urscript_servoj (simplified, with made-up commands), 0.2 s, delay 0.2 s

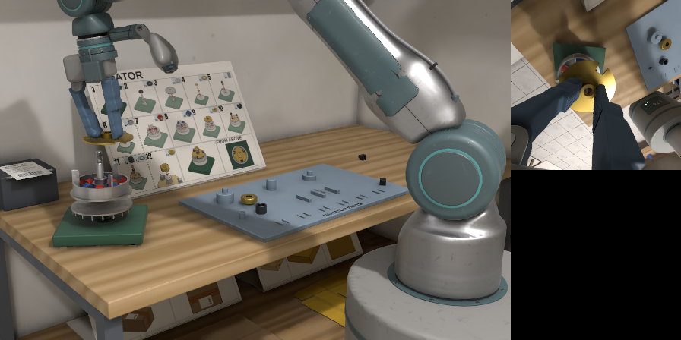R joints -22 38 68 -3 82 -109, 614 217 197, -10 -10 -99, -75 -65 15, 24. Torso joints 107. Base. Camera -404 795 460, 71 -65 -28, -68 -74 1
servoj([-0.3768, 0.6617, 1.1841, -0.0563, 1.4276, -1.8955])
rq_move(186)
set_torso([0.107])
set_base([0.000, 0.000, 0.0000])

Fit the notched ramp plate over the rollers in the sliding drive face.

servoj([-0.4020, 0.6884, 1.1578, -0.0472, 1.4227, -1.8723])
rq_move(204)
set_base([0.000, 0.000, 0.0001])
